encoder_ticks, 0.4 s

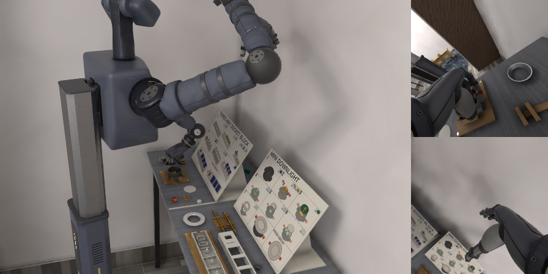R joints 126 43 -76 109 -94 97 -118, 476 -146 695, 15 1 -99, 99 6 15, 96, tips 15 -12 123, 21 106 124, 4 106 125, -13 107 122, -28 104 102. L joints 51 37 -94 71 84 -93 -154, 372 299 36, -6 7 -100, 97 -22 -7, 3, tips 17 -33 107, 18 -58 109, 7 -45 63, -10 -43 56, -22 -42 51. Torso joints 859. Base. Camera -387 -1243 1006, 47 77 -43, 86 -51 4
3477,2538,1187,3288,983,3152,708,96,15,-12,123,21,106,124,4,106,125,-13,107,122,-28,104,102,2634,2464,974,2852,2999,988,298,3,17,-33,107,18,-58,109,7,-45,63,-10,-43,56,-22,-42,51,859,0,0,2048

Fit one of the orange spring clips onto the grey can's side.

3477,2539,1187,3288,983,3152,707,96,15,-12,123,21,106,124,4,106,125,-13,107,122,-28,104,102,2625,2499,978,2918,2966,1040,332,0,17,-38,104,20,-50,105,7,-45,62,-10,-44,56,-21,-41,52,858,0,0,2048
